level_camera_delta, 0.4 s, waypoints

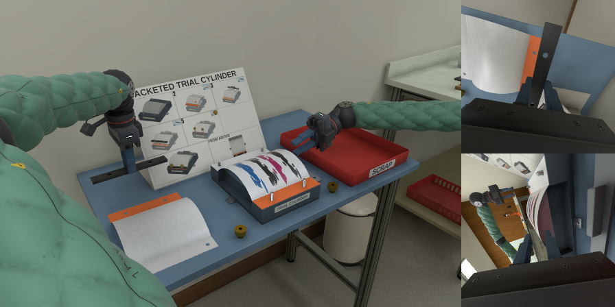R 187 497 919, -82 25 -52, 22 97 12, 26. L -273 470 782, 1 100 -1, -54 1 84, 26. Base. Camera 597, -1 49 87, 100 2 0

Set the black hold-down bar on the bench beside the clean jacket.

R501500501500499500500 L440550500500500501485 B500500500
